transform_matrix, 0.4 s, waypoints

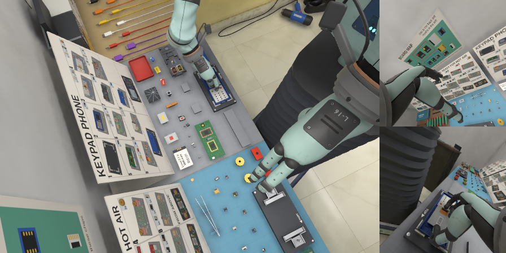R 248 -328 18, -29 10 -95, 34 94 0, 29, tips 14 11 91, 13 69 92, 5 37 57. L 471 -29 463, 0 0 -100, -100 0 0, 81, tips 13 10 103, 18 -89 104, 3 -90 105. Base. Camera 614 -52 799, -23 -25 -94, -71 70 -1
right matrix: -0.894 0.340 -0.292 0.248 0.324 0.941 0.102 -0.328 0.309 -0.004 -0.951 0.018; gripper: 0.029; thumb: 0.014 0.011 0.091; index: 0.013 0.069 0.092; middle: 0.005 0.037 0.057
left matrix: 0.001 -1.000 -0.004 0.471 -1.000 -0.001 0.000 -0.029 0.000 0.004 -1.000 0.463; gripper: 0.081; thumb: 0.013 0.010 0.103; index: 0.018 -0.089 0.104; middle: 0.003 -0.090 0.105
base: 0.000 0.000 0.000

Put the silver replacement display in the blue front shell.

right matrix: -0.877 0.327 -0.351 0.249 0.293 0.945 0.146 -0.328 0.380 0.025 -0.925 0.016; gripper: 0.014; thumb: 0.013 0.014 0.090; index: 0.014 0.063 0.091
